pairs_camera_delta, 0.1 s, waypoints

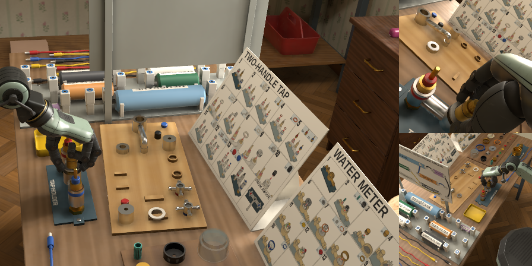R -300 71 1373, -9 83 55, 92 -14 36, 31, tips 20 29 149, 31 80 150, 8 79 150, -13 51 69. Base. Camera 929, 9 -83 -55

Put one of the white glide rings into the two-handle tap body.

position x=-1 y=+7 z=+4 grip=-15 thumb thumb_x=+2 thumb_y=+8 thumb_z=-1 index index_x=-1 index_y=-5 index_z=-1 middle middle_x=+0 middle_y=-3 middle_z=-1 ring ring_x=+0 ring_y=+0 ring_z=+0 | base forward=-1 left=+0 turn_left=+0.0
